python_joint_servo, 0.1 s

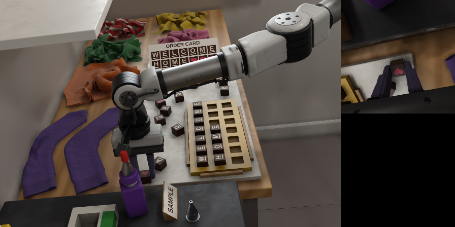R joints -57 82 89 36 96 84 98, 787 439 35, -1 1 -100, 97 22 0, 25. Torso joints 687. Camera 485 1137 671, 25 -81 -54, -97 -22 -12
arm.servo_j([-0.986, 1.435, 1.560, 0.622, 1.670, 1.469, 1.704])
arm.gripper.move(0.025)
torso.move(0.687)

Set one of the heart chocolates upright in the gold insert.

arm.servo_j([-0.983, 1.441, 1.558, 0.616, 1.668, 1.474, 1.706])
arm.gripper.move(0.023)
